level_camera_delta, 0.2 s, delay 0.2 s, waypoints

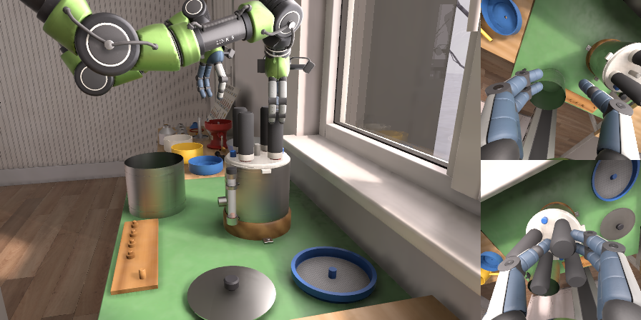R 86 149 848, 0 100 0, -6 0 -100, 28, tips 0 -21 144, 12 22 146, -12 25 146. L -84 119 1063, 0 100 1, 60 0 -80, 55, tips 0 37 145, 12 -35 146, -12 -36 147. Base. Camera 452, 0 29 96, 100 1 0

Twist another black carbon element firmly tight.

R500502500500517500486t500524489i500481494m500478493 L500501499500500500499t500499500i500500500m500500500 B500500500
